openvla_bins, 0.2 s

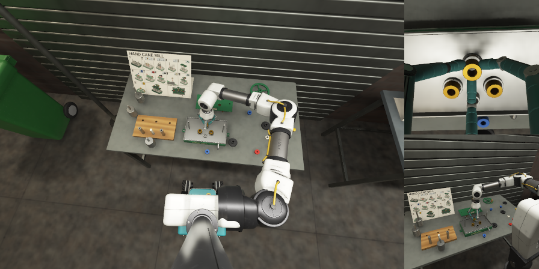R 27 -66 1167, 0 36 93, 79 57 -22, 22, tips 0 -16 199, 15 9 199, -16 9 199. Base. Camera 1144, 0 -36 -93

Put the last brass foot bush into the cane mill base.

128 131 134 128 129 128 10 128 128 128 128 128 128 128 128 128 128 128 128
